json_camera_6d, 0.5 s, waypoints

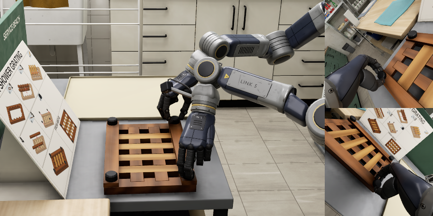R 39 27 1454, -2 91 40, -96 9 -26, 20, tips 12 30 124, 24 64 125, 5 66 125, -10 43 56, -22 42 51. L 64 147 1179, -2 92 40, 30 -38 88, 20, tips 16 -30 124, 24 -65 126, 6 -65 125, -10 -43 56, -22 -41 51. Base. Camera 1545, 2 -91 -41
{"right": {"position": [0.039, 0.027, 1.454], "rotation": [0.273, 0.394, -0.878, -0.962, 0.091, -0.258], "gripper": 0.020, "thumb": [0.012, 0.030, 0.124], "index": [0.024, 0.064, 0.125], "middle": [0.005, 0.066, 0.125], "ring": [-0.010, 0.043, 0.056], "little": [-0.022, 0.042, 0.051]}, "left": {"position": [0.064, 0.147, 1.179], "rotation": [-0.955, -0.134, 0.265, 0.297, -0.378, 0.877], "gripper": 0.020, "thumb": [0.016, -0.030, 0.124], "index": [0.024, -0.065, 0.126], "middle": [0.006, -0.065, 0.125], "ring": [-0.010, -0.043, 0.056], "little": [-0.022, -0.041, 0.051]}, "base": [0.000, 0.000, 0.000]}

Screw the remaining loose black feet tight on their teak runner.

{"right": {"position": [0.040, 0.025, 1.454], "rotation": [0.047, 0.406, -0.912, -0.999, 0.003, -0.050], "gripper": 0.006, "thumb": [0.025, 0.068, 0.106], "index": [0.020, 0.043, 0.117], "middle": [0.005, 0.049, 0.118], "ring": [-0.010, 0.044, 0.056], "little": [-0.021, 0.041, 0.051]}, "left": {"position": [0.064, 0.147, 1.179], "rotation": [-0.954, -0.135, 0.266, 0.298, -0.379, 0.876], "gripper": 0.005, "thumb": [0.019, -0.066, 0.107], "index": [0.020, -0.042, 0.117], "middle": [0.005, -0.048, 0.117], "ring": [-0.010, -0.044, 0.055], "little": [-0.021, -0.041, 0.051]}, "base": [0.000, 0.000, 0.000]}
